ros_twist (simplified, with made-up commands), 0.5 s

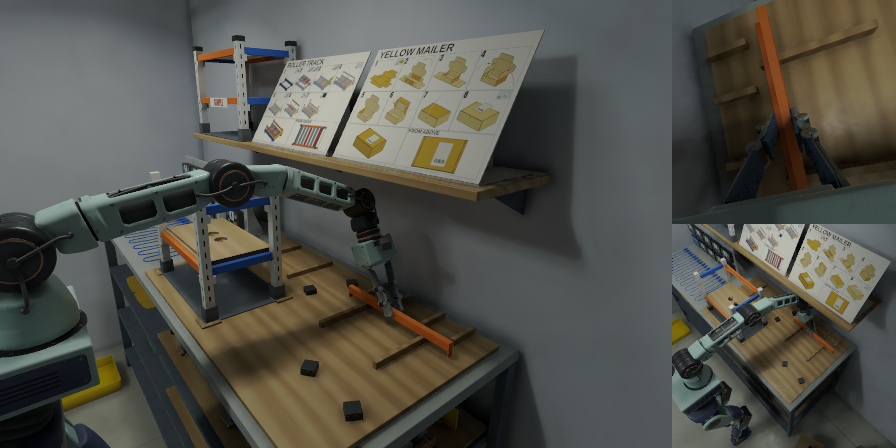R 744 -158 57, 8 -42 -90, -100 0 -8, 23. Base. Camera 70 -777 568, 59 75 -30, 79 -62 1

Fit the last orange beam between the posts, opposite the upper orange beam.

twist: {linear: {x: -0.133, y: 0.028, z: 0.060}, angular: {x: -0.18, y: -0.17, z: -0.07}}
gripper: {position: 0.012}
cmd_vel: {linear: {x: 0.000, y: 0.000}, angular: {z: 0.000}}
